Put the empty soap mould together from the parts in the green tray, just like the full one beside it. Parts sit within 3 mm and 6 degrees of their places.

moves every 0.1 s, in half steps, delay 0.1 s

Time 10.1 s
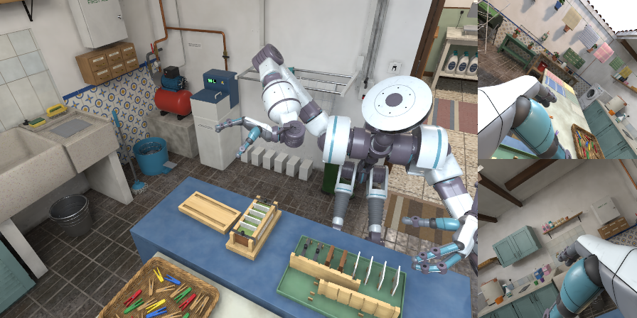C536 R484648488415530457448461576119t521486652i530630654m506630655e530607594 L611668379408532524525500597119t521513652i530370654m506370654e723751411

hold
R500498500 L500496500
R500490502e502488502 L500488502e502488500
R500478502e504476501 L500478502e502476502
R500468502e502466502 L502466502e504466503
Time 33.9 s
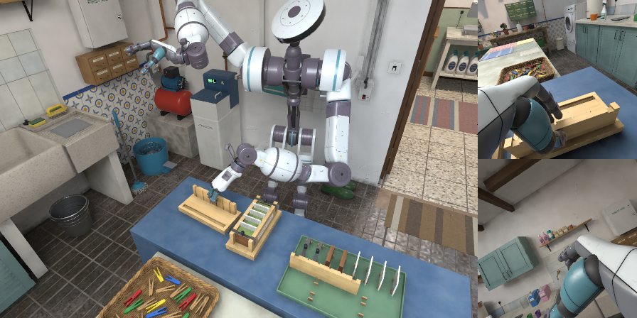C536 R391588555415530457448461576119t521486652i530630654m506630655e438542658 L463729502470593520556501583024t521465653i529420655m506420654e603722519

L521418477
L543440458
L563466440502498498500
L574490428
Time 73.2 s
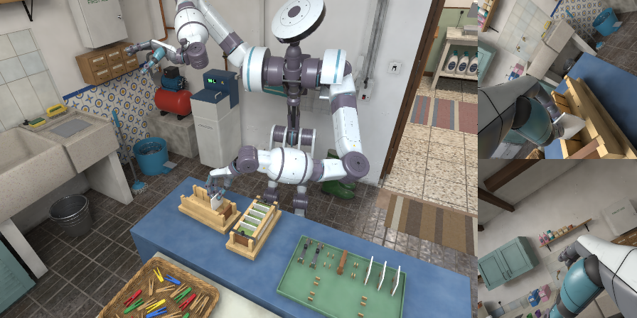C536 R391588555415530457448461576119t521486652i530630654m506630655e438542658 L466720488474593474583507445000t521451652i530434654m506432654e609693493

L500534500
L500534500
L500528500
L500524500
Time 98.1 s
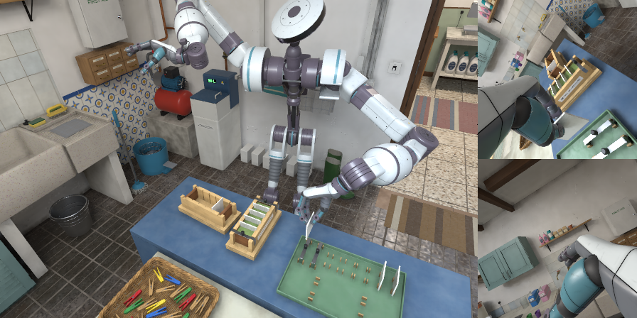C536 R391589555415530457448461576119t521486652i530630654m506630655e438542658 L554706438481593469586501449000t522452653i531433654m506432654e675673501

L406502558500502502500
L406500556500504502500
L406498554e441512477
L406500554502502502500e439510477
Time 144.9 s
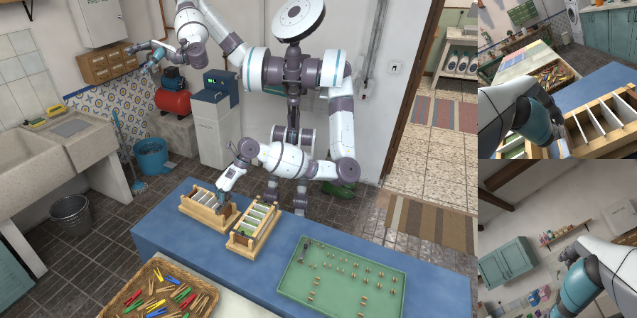C536 R391588555415530457448461576119t521486652i530630654m506630655e438542658 L474718481486599508556501583001t521454653i530434654m505431655e605705502

L500510500
L500512500
L500514500
hold
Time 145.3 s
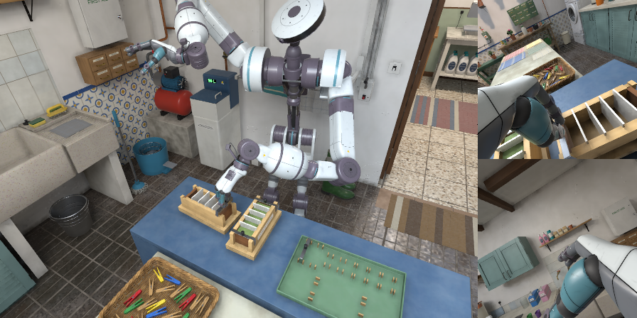C536 R391588555415530457448461576119t521486652i530630654m506630655e438542658 L474720481487599508556501583001t521454653i530434654m505431655e605706503

hold
hold
hold
L500510500500500502500
L500520500
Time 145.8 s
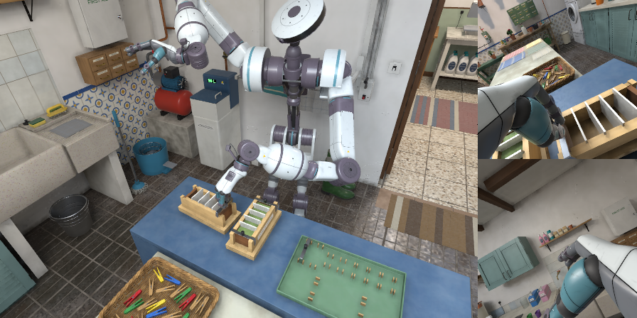C536 R391588555415530457448461576119t521486652i530630654m506630655e438542658 L474721481487599508556501583001t521454653i530434654m505431655e605706503

L502524500
L500518500498500502500
L500512500
L502508500
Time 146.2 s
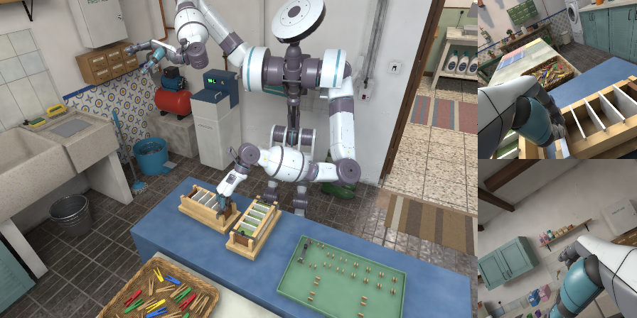C536 R391588555415530457448461576119t521486652i530630654m506630655e438542658 L474725481485599508556502583001t521454653i530434654m505431655e607708505

L504504498
L506504497500500498500
L500504500493500491500e488486487
L494504503488500481500
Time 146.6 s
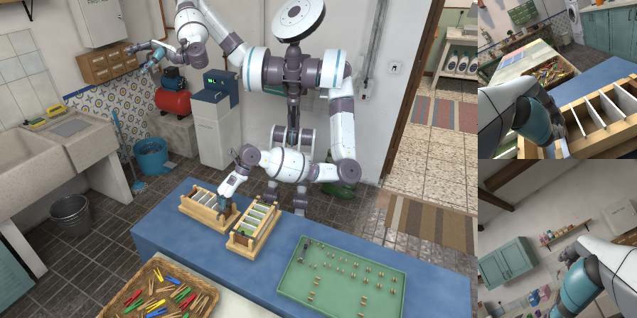C536 R391588555415530457448461576119t521486652i530630654m506630655e438542658 L475727481486599508556502583001t521454653i530434654m505431655e608709505

L491506505485500480500
L491504505488500483500
L495504505493500489500
hold
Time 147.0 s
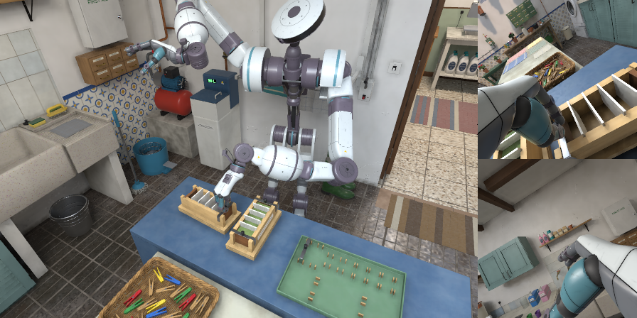C536 R391588555415530457448461576119t521486652i530630654m506630655e438542658 L474728481498600499557502582001t521454653i530434654m505431654e602705503

hold
hold
Lt499495499i500502500m501504498
Lt500498500i500501500m500501500
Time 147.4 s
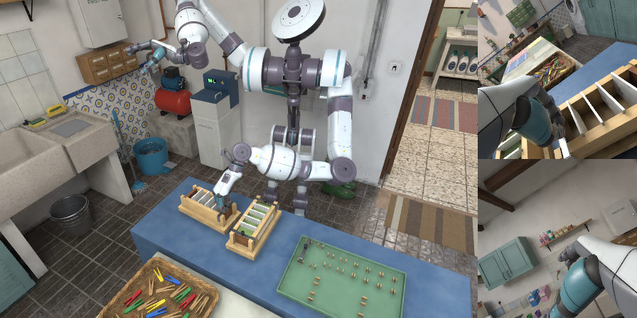C536 R392588555415530457448461576119t521486652i530630654m506630655e438542658 L474728481500600498557502582001t521454653i530434654m505431654e601705502

Lt500501500i500499500m500499500
hold
Li500499500
Lt500501500i500498500m500499500
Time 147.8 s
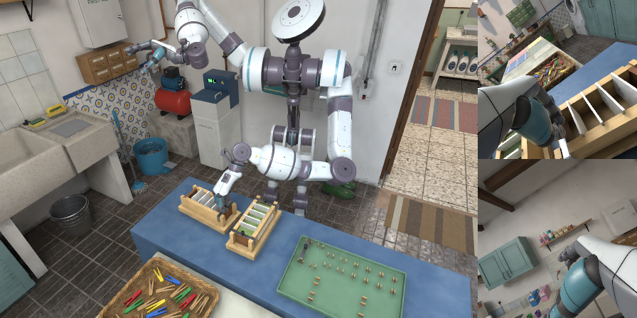C536 R391588555415530457448461576119t521486652i530630654m506630655e438542658 L474728481500600498557502582004t521455653i530433655m505430655e601705502

Lt500503500i500496500m500497500
Lt500507499i500488500m500492499
Lt500509500i500487500m501490499
Lt500506500i500491500m501493500
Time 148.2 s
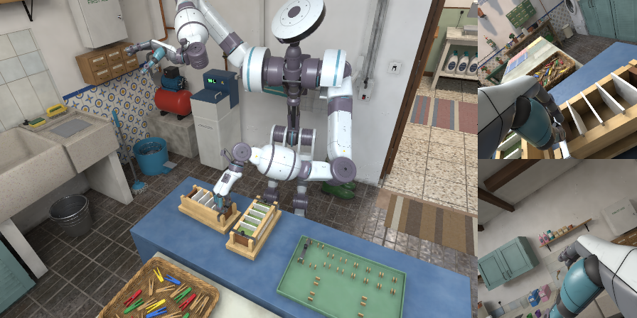C536 R391588555415530457448461576119t521486652i530630654m506630655e438542658 L474728481500600498557502582014t521460653i530426655m505424654e601705502

Li500497500m500498500
hold
L500498500i500501500m500501500
L500482500
L502462498
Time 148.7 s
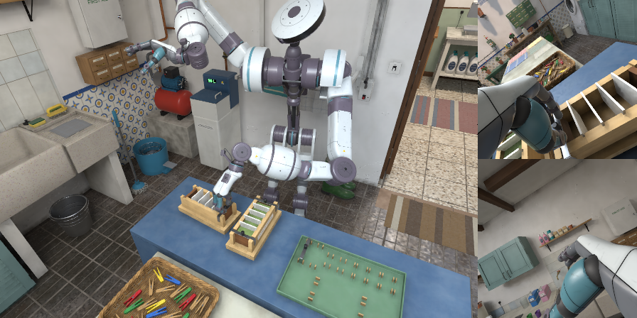C536 R391588555415530457448461576119t521486652i530630654m506630655e438542658 L474727481500600498557502582024t521464653i530420655m506420654e601705502

L515440492
L532434482e517470478
L560448464500498500500e548476478
L581476452502496500500e572486483
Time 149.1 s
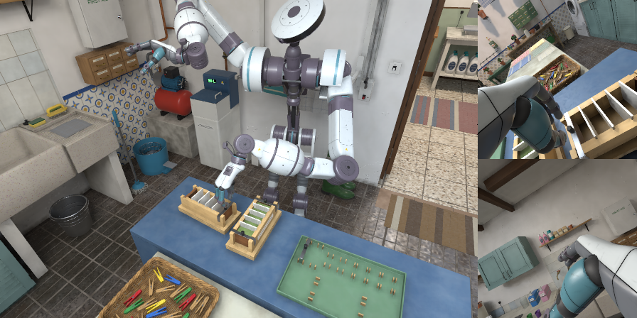C536 R391588555415530457448461576119t521486652i530630654m506630655e438542658 L478715479500600497557502582023t521464653i530421654m506420654e602701499

L594498446e590496491
L596498444502496500500e592494495
L596500444502496500500e593492499
L594502446e591492503
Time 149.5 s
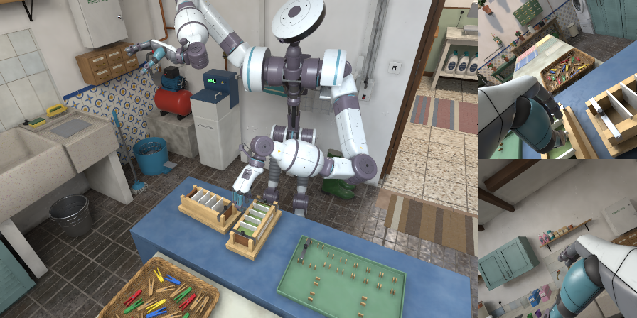C536 R392588554415530457448461576119t521486652i530630654m506630655e438542658 L498714468499600498554502584023t521464653i530421654m506420654e619698497

L594502444502496500500e589488505
L596500444e588486507
L596502444502496500500e588484509
L596502444
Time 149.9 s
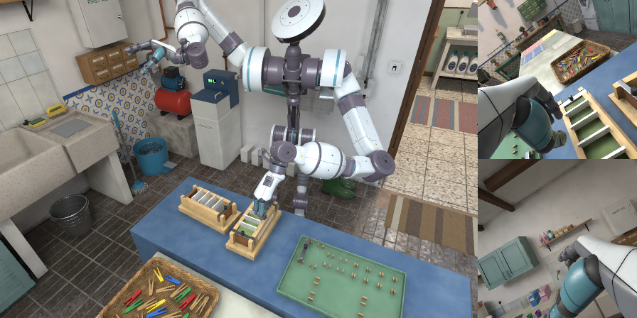C536 R391588555415530457448461576119t521486652i530630654m506630655e438542658 L518714457500600499553501585023t521464653i530421654m506420654e638696498

L594500444502496500500
L596502446
L594502446502496500500
L592506446e573476517
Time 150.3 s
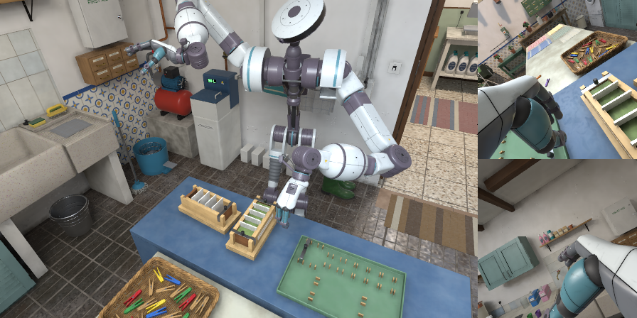C536 R391588555415530457448461576119t521486652i530630654m506630655e438542658 L538715445500600501551500586023t521464653i530421654m506420654e655693501

L581520452500498500500e563482520
L564540462500498500500e549494524
L538556477e529508523
L517564490500498500500
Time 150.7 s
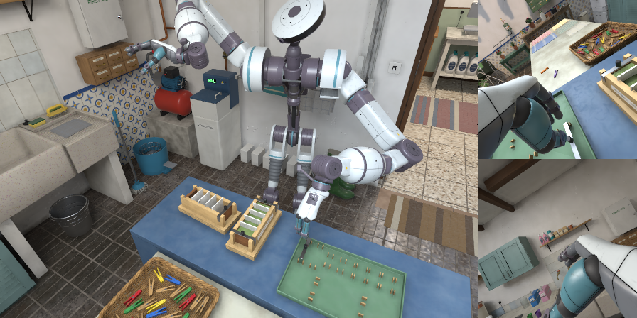C536 R392588555415530457448461576119t521486652i530630654m506630655e438542658 L553720436499600501549499587023t521464653i530421654m506420654e668689506

L504560498
L498542500
L500522500
hold
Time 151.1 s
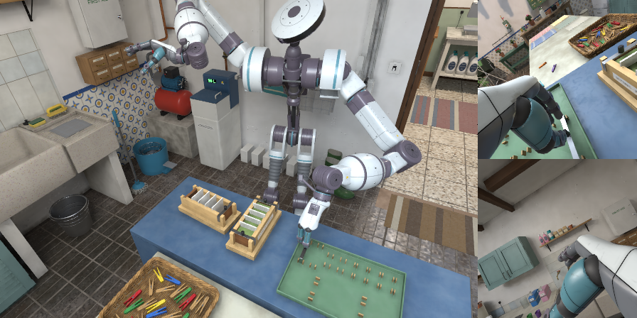C536 R391588555415530457448461576119t521486652i530630654m506630655e438542658 L554731436499600501549499587023t521464653i530421654m506420654e669693509

hold
hold
L500518500t500501500i500498500m500498500
L502532500500500498500
L502540500
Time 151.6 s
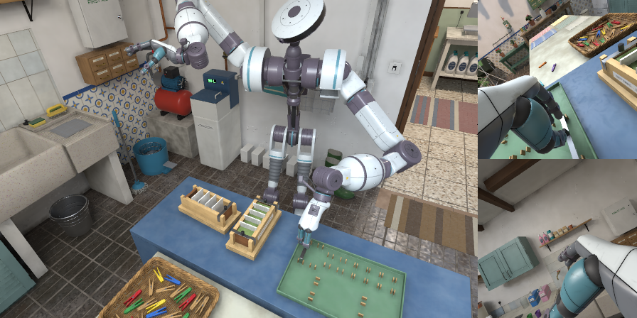C536 R391588555415530457448461576119t521486652i530630654m506630655e438542658 L554732436499600501549499587024t521464653i530420654m506420654e669694510

L502532500
L500530500
L500524500
L500516500
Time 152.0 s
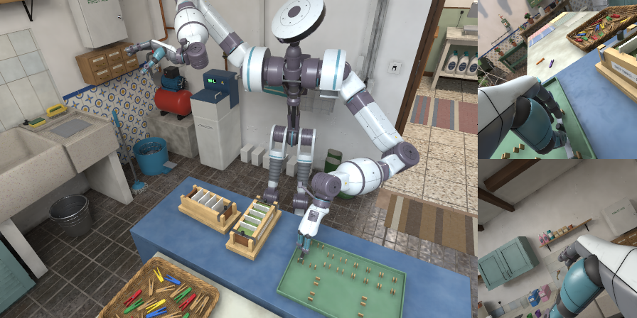C536 R391588555415530457448461576119t521486652i530630654m506630655e438542658 L555740436500600501549499587026t521465653i530419655m506419654e669696512

hold
hold
Lt500498500i500501500m500502500
Lt500495500i500505500m500505500
hold
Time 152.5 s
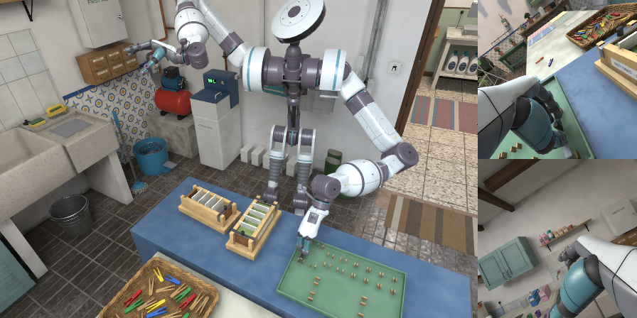C536 R391588555415530457448461576119t521486652i530630654m506630655e438542658 L555741436500600501549499587025t521465653i530419655m506419654e669697512

Lt500495500i500505500m500505500
Lt500495500i500505500m500505500
Lt500495500i500505500m500505500
Lt500495500i500505500m500505500
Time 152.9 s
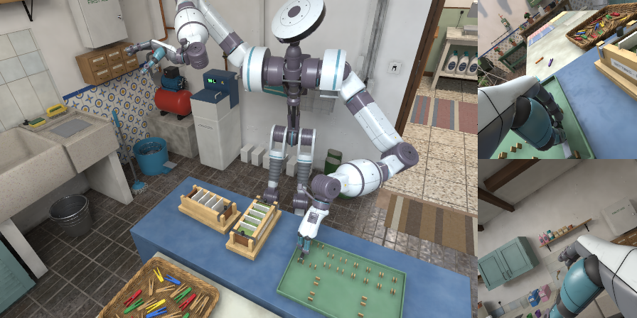C536 R391588555415530457448461576119t521486652i530630654m506630655e438542658 L555741436500600501549499587013t521460654i530426655m506426655e669697512

Lt500494500i500505500m500505500
Lt500494500i500505500m500505500
Lt500496500i500501500m500505500
Lt501496499i500503499m500501500
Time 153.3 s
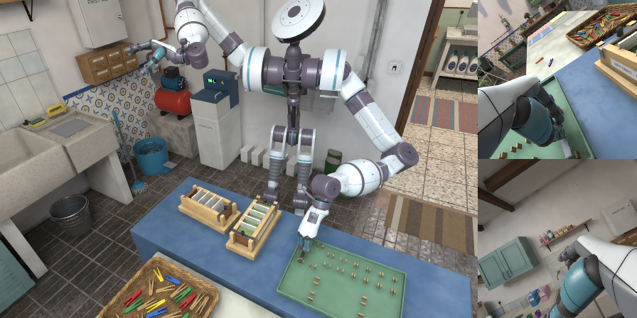C536 R391588555415530457448461576119t521486652i530630654m506630655e438542658 L555741436500600501549499587005t521456654i530430655m506432655e669697512

Lt501492497i500505498m500501499
Lt501487496i499509497m500502498
Lt501487496
L500498500t501487496i499510497m500504498
L500482500
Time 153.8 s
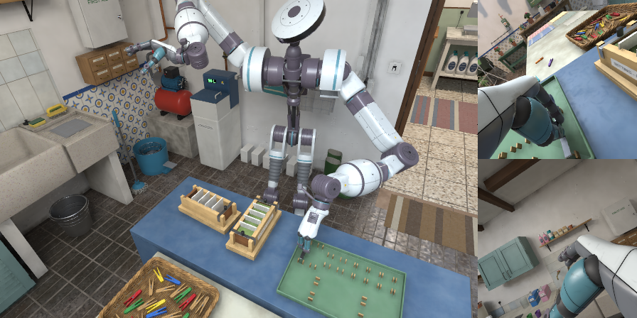C536 R391588555415530457448461576119t521486652i530630654m506630655e438542658 L555741436500600501549499587002t521454653i530430655m505432654e669697512

L500460500t502488496
L498432500e502472480
L493416505
L481406512500500498500
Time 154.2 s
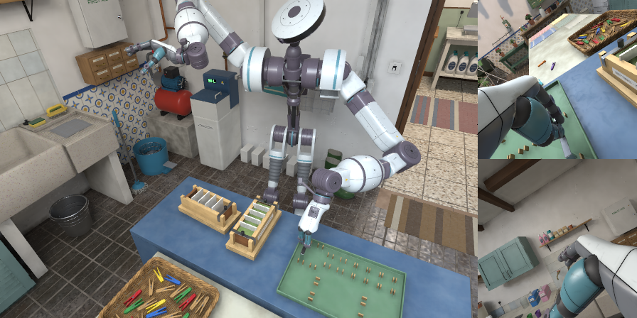C536 R391588555415530457448461576119t521486652i530630654m506630655e438542658 L554731436500600501548499587001t520453653i530431655m505432654e669694510

L466412522500502498500
L446426533500502496500
L427444543500502496500
L412464553498502496500e428504469
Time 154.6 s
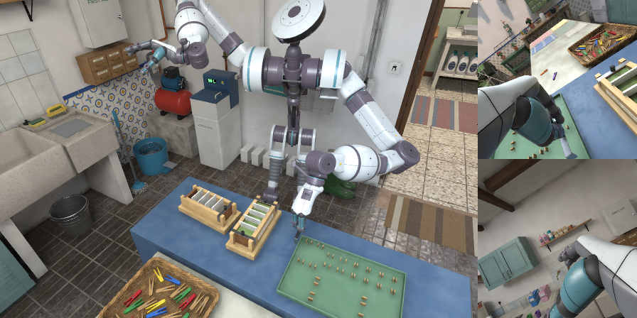C536 R392588555415530457448461576119t521486652i530630654m506630655e438542658 L546715441501600500549499587001t521453653i530432655m505432654e664690504

L406482558498502496500e420508472
L403494562498502496500e412514476
L403498562498504496500e409516481
L403498562498504496500e405514483
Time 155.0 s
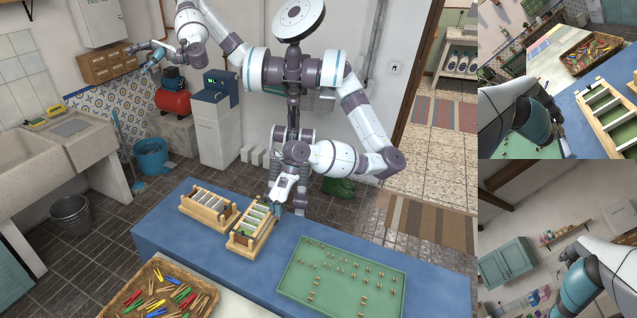C536 R391588555415530457448461576119t521486652i530630654m506630655e438542658 L527711453504600498550499586001t521453653i530432655m505432654e648692498

L403500560498502496500e402512486
L401500563498502496500e400510490
L401500563498504496500e399508494
L403500560498504496500e397504499
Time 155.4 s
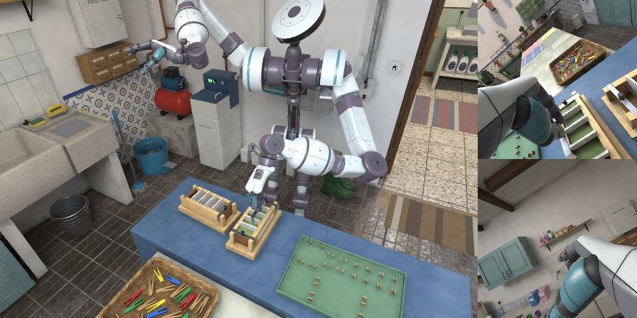C536 R391588555415530457448461576119t521486652i530630654m506630655e438542658 L509711464506600497552500586001t521453653i530432655m505432654e628695495

L403502560498502496500e397504501
L403498560498502496500e396500505
L403500562498502496500e396498509
L403498560498502496500e397494513
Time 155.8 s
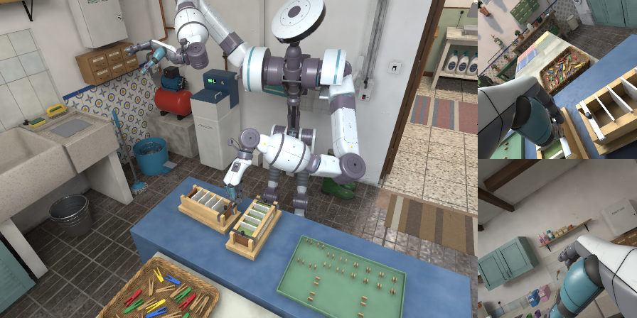C536 R391588555415530457448461576119t521486652i530630654m506630655e438542658 L486711478510599495554499584001t521453653i530432655m505432654e606695495

L405500562498504496500e397492517
L403500562e400492522
L403498562496502499500e400488526
L403500562496502497500e400480526
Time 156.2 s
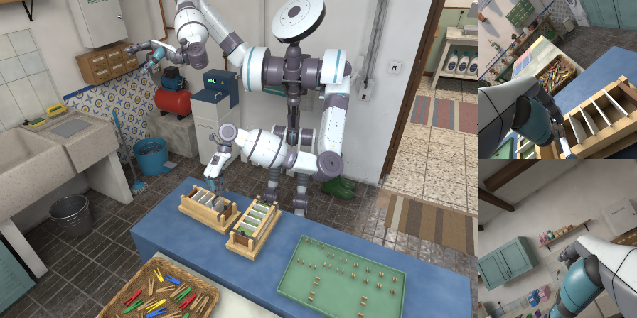C536 R391588555415530457448461576119t521486652i530630654m506630655e438542658 L465711490512599493555499584001t521453653i530432655m505432654e584694498

L403500562498504496500e406450509
L403500562498504498500e411418495
L405496560496502499500e410398493
L410504557498502498500e414398503
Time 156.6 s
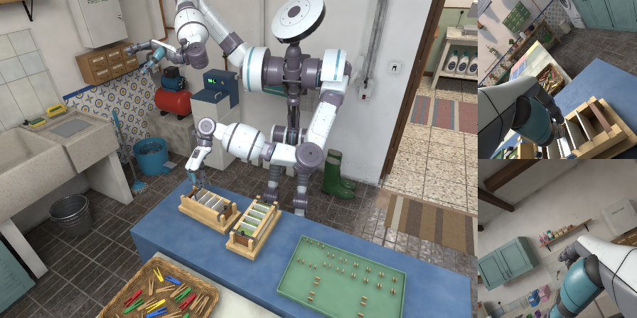C536 R391588555415530457448461576119t521486652i530630654m506630655e438542658 L445711503515598490557500582001t521453653i530432655m505432654e564684501

L420512552500502498500e423406509
L448522533500502500500e450430506
L476532515e478458499
L494524501e497482494
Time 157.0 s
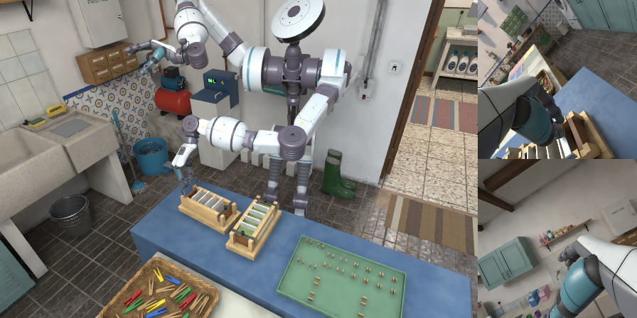C536 R391589555415530457448461576119t521486652i530630654m506630655e438542658 L431715512517598488557500582001t521453653i530432655m505432654e547665502

hold
L502498500
hold
hold
